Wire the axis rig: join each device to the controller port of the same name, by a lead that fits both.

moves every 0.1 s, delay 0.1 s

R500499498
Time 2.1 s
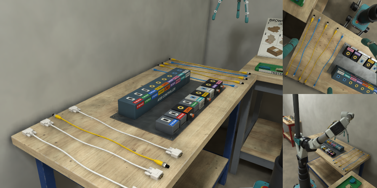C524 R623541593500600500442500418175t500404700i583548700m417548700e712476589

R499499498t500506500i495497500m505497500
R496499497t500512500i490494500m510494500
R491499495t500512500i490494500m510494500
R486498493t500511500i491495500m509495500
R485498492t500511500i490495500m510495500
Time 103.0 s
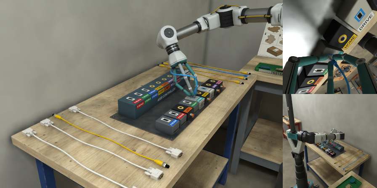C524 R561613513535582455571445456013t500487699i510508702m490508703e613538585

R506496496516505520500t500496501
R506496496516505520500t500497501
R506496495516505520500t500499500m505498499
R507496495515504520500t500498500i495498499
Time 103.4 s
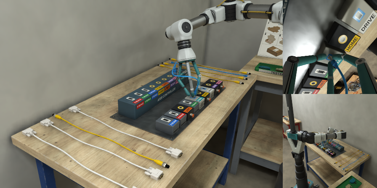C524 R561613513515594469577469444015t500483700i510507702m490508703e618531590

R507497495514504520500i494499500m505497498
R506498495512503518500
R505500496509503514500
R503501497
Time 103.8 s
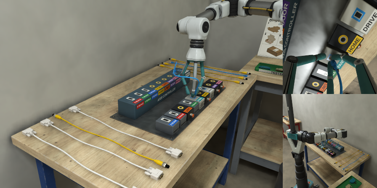C524 R561613513494598483579494438015t500482700i509506703m490507703e621525592

R501501498503501504500
hold
hold
hold
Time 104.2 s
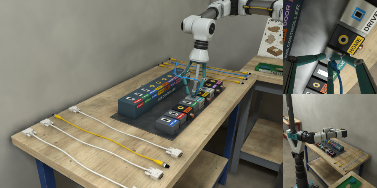C524 R561613513488598486578501437014t500482700i508506703m490507703e622524592

hold
Rt500503499i506501495m496500496
Rt500499500i510503495m492502496
Ri511504495m492503496
Rt500498500i505503500
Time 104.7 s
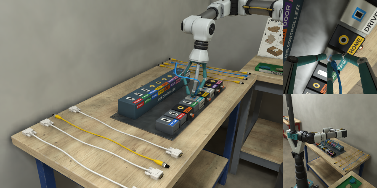C524 R561613513488598487578501437018t500483699i513507699m487507699e621524592

Ri500501501m498501500
Rm500501501
Ri498499501
Rm501500501
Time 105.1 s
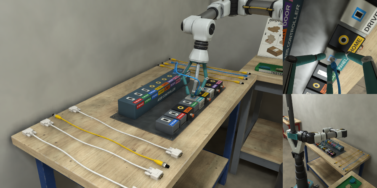C524 R561613513488598487578501437027t500481699i517510699m482510698e621524592

hold
Rm501499501
hold
hold
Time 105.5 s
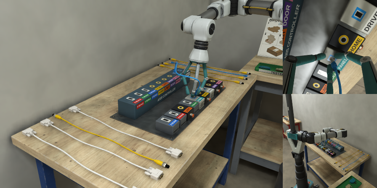C524 R561613513488598487578501437025t500481699i516509700m483510699e621524592

R501497498
R501495498502499499500
R500491497504498497500e491491493
R499488497506497495500
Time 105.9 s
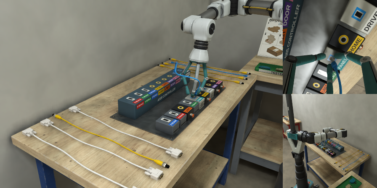C524 R561613513489598487578501438025t500481699i516509700m484509700e621524592

R499485496507497494500
R499484496508496494500
R500485496508497494500
R500486496507497495500
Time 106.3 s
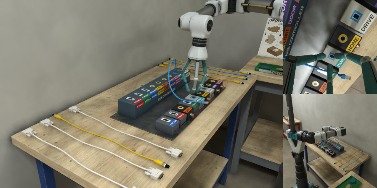C524 R561609512494600493580500440025t500481699i516509700m484509700e616520588

R500489497505498496500
hold
hold
hold
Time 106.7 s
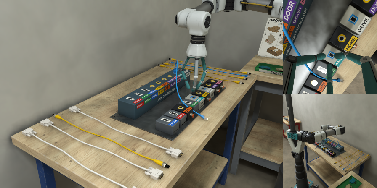C524 R561606512499600499582500442025t500481699i516509700m484509700e612517584

hold
hold
R501499498t500502500i498499500m503499500
Rt500505500i496497500m505497500
Ri496497500
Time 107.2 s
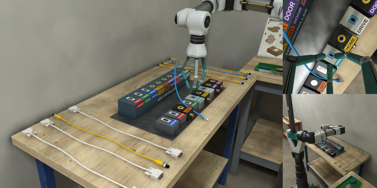C524 R561606512500600500582500443024t500482699i516509700m484509700e612517584

Rt500505500i495497500m505497500
Rt500505500i495498500m504498500
Rt500504499i495497498m506497498
Rt500513495i484491493m517490493
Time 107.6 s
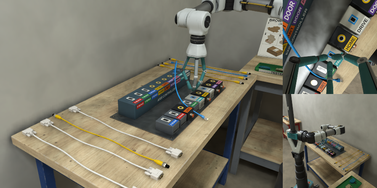C524 R561606512500600500582500443009t500489699i510505700m491505700e611517584

Rt500501500i500500501m499500500
R501500499i503502502m496502502
R501501499
R501503499t500499501
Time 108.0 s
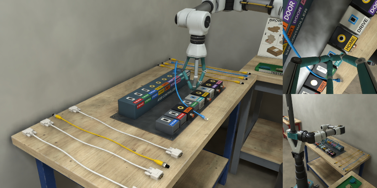C524 R561606512500600500582500443003t500492699i507504699m493504699e611517584

R501505499
R501508499
R501510499
R501511499
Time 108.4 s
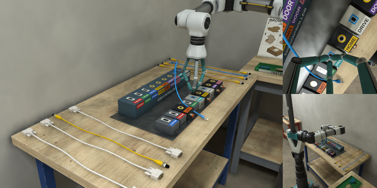C524 R561607512500600499582500443006t500491700i508504699m492504700e611518584

R501511499
R501509498
R501507498
hold
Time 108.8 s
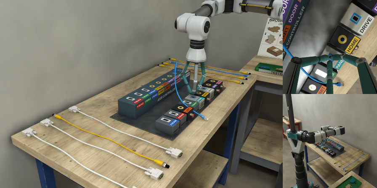C524 R561611512500600500582500443006t500491700i508504699m492504700e611520584

hold
hold
hold
R501500499t500498500i502502500m498502500
R501501500t500492500i507504500m493504500
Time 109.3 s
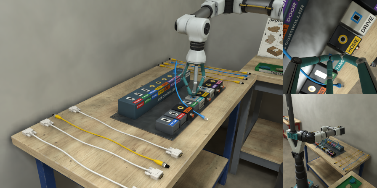C524 R561612512500600500582500443006t500491700i508504699m492504700e611520583

Rt500487500i511506500m489507500
Rt500490500
hold
R501497499
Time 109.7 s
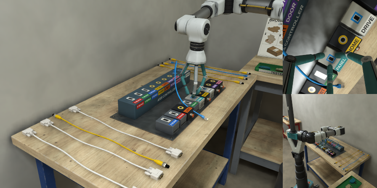C524 R561613512500600499582500443031t500478700i519510699m481511700e611520584

R501492498
R501485498
R500479498
R500476498
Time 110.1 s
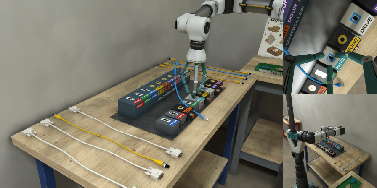C524 R562611512500600500582500443032t500477700i519511700m480512700e611520584

R501477499
R501481499
R501487499
hold
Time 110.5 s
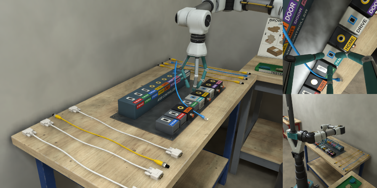C524 R561604512500600500582500443032t500477700i519511700m480512700e612517584

hold
hold
hold
R501489498t500504500i497499500m503498500
R501478498501499500500t500505498i495497498m506497498e503488501
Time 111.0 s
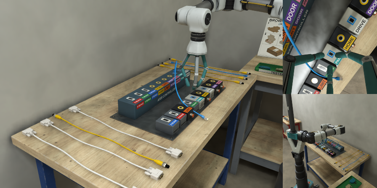C524 R561603512500600500582500443032t500477700i519511700m480512700e612516584

R501462498501497500500t500515495i482490493m518489493
R501452498502492500500t500503499i497498499m503498499
R501450497502484500500t500508498i491495497m509494497
R501456497503476500500t500493503i509505504m491505504
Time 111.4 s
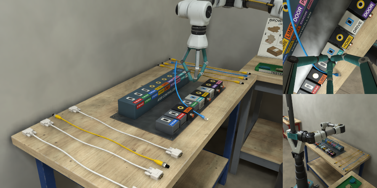C524 R561594512500600500583501445006t500489696i507504695m493504695e612512584

R501464496504470500500
R500469496505466500500
R501471495505464500500
R501473494505463501500e499487495
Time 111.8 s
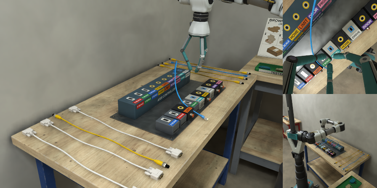C524 R561582512499600504596502471022t500482699i515509699m485509699e612506582

R502478490505463502500e498488494
R502483486505463502500e497489494
R502489480505464503500
R502494475504464503500
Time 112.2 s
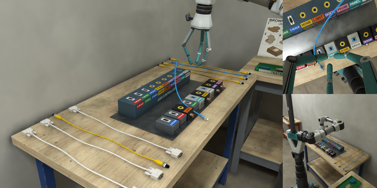C524 R561575510496600507600504505023t500482699i516509699m484509699e611502580

R503497472504463503500
R503498471503463504500
R503499471503463504500
R503500472502464504500
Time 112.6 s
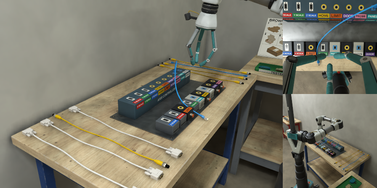C524 R561573502488599509587506548023t500482699i516509699m484509699e607501576

R503504475502463504500
R504509479501463505500e500506501
R504514485501463505500
R504519489500463505500
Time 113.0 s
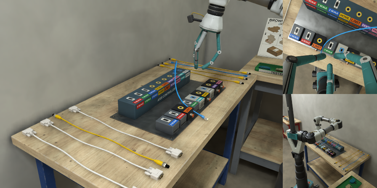C524 R561575494481598505561508578023t500482699i516509699m484509699e605502573

R504523493500464505500
R503525494499463505500
R503525495499463505500
R503525496499463505500
